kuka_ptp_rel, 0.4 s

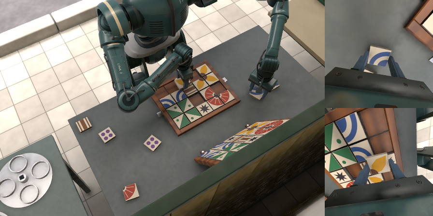R joints 63 18 -87 127 66 -100 21, 258 -15 60, 0 1 -100, -100 10 0, 55. L joints 89 49 -111 95 -94 68 -23, 474 265 21, 1 1 -100, -94 -34 -1, 55. Torso joints 421. Base. Camera 926 -475 1220, -44 23 -87, 51 86 -3

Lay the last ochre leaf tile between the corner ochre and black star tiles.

R: PTP_REL {A1 -0.85, A2 -13.58, A3 -2.89, A4 -9.10, A5 -1.87, A6 -0.31, A7 0.72}
R: GRIP(47.2)
L: GRIP(47.2)
